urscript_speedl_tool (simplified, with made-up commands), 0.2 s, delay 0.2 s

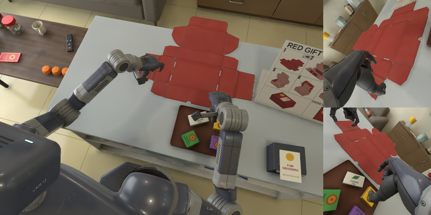R 164 807 332, 0 100 2, -1 -2 100, 41, tips 15 7 121, 16 83 117, 6 44 75, -10 40 67, -22 39 60. L -76 872 540, 6 100 4, -82 7 -57, 41, tips 15 -7 121, 15 -83 117, 6 -44 75, -10 -40 66, -22 -39 60. Base. Camera 952, -4 92 39, 100 4 0

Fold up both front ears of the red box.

right: speedl(in_tool([-0.186, 0.119, 0.089, -0.06, 0.01, -0.58]), a=5)
right: rq_move(173)
right: set_thumb([-0.001, 0.005, 0.013])
right: set_index([0.003, -0.018, -0.010])
right: set_middle([0.001, 0.004, -0.007])
right: set_ring([0.000, -0.003, -0.007])
right: set_little([0.000, 0.000, 0.000])
left: speedl(in_tool([0.003, 0.000, 0.027, 0.00, 0.00, 0.00]), a=5)
left: rq_move(174)
left: set_thumb([-0.004, -0.004, 0.013])
left: set_index([0.000, 0.018, -0.011])
left: set_middle([-0.001, 0.002, -0.006])
left: set_ring([0.000, 0.000, -0.005])
left: set_little([0.000, 0.000, 0.000])
set_base([0.000, 0.000, 0.00])
